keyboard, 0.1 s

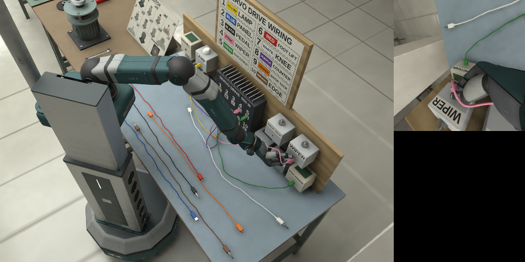R 369 1170 728, 97 -18 -17, 15 97 -17, 3, tips 16 34 125, 16 58 127, 6 45 63. Base. Camera 2158, 0 80 59, 100 0 0

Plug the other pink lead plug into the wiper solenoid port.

> d2 w1 x3
